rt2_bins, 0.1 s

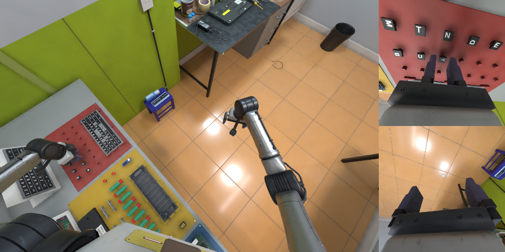R 564 -140 58, 0 0 -100, 0 100 0, 94. L 184 598 34, 0 0 -100, 51 86 0, 26. Camera 214 14 772, 35 9 -93, 26 -97 0

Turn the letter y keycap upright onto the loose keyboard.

0 128 128 128 128 128 128 0 128 128 128 127 128 127 184
